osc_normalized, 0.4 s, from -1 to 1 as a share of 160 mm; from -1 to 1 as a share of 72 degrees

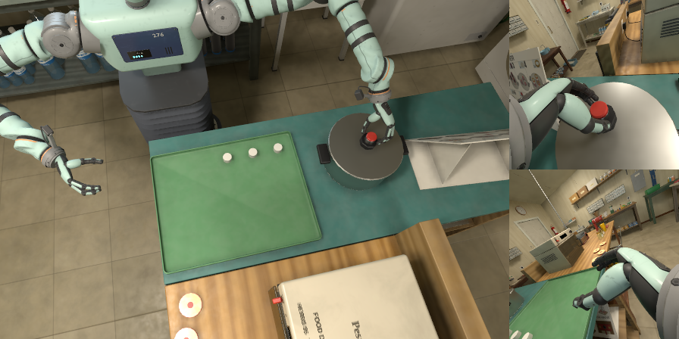R 460 -196 186, 12 96 -27, 99 -12 -1, 66, tips 13 0 104, 18 78 106, 3 79 105. L 482 618 172, 25 -32 -91, -75 -66 2, 41, tips 12 -12 105, 18 -67 105, 4 -65 105. Base. Camera 896 135 1085, -38 11 -92, 20 98 3

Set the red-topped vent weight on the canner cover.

[0.000, 0.000, 0.000, 0.000, 0.000, 0.000, -0.64, 0.000, 0.000, 0.000, 0.000, 0.000, 0.000, 0.000, 0.000, 0.000, 0.003, -0.002, 0.058, 0.000, 0.000, 0.000, -0.12, 0.000, 0.000, 0.000, 0.000, 0.000, 0.000, 0.000, 0.000, 0.000, 0.000, 0.000, 0.000]
